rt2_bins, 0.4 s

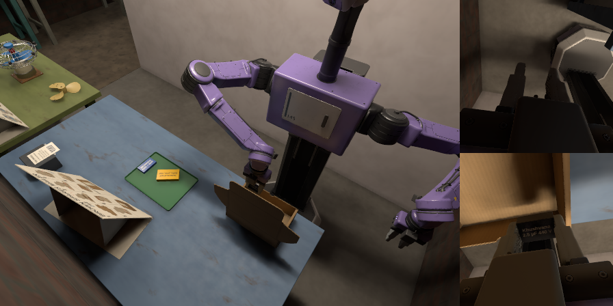R 357 -62 117, 0 -1 -100, 1 -100 1, 46. L 290 440 173, 0 0 -100, 0 -100 0, 30. Base. Camera 895 175 1017, -53 -36 -77, -58 81 2

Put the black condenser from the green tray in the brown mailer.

0 128 132 127 128 128 128 158 128 128 128 128 128 128 173 128 128 128
